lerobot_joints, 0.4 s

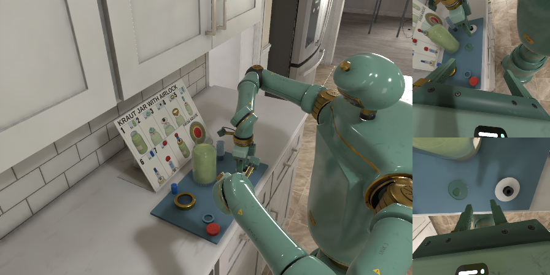R joints 104 50 -100 130 -121 101 -111, 366 -186 990, 0 -1 -100, -34 -94 0, 40. L joints 104 52 -90 115 150 -70 116, 399 78 1116, -18 -71 -68, -71 57 -41, 110. Torso joints 330. Base. Camera 493 724 1730, 0 -84 -55, -100 1 -2
{"right_j1.pos": 104.3, "right_j2.pos": 49.9, "right_j3.pos": -100.3, "right_j4.pos": 130.3, "right_j5.pos": -121.0, "right_j6.pos": 100.7, "right_j7.pos": -110.9, "right_grip.pos": 36, "left_j1.pos": 104.4, "left_j2.pos": 51.8, "left_j3.pos": -89.5, "left_j4.pos": 114.7, "left_j5.pos": 149.6, "left_j6.pos": -69.9, "left_j7.pos": 116.0, "left_grip.pos": 100, "t1.pos": 330.0, "forward.pos": 0.0, "left.pos": 0.0, "turn_left.pos": 0.0}

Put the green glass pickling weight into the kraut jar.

{"right_j1.pos": 102.9, "right_j2.pos": 43.4, "right_j3.pos": -98.7, "right_j4.pos": 121.3, "right_j5.pos": -120.4, "right_j6.pos": 100.7, "right_j7.pos": -106.4, "right_grip.pos": 36, "left_j1.pos": 95.4, "left_j2.pos": 52.9, "left_j3.pos": -89.4, "left_j4.pos": 119.7, "left_j5.pos": 141.6, "left_j6.pos": -50.0, "left_j7.pos": 116.1, "left_grip.pos": 100, "t1.pos": 329.9, "forward.pos": 0.0, "left.pos": 0.0, "turn_left.pos": 0.0}
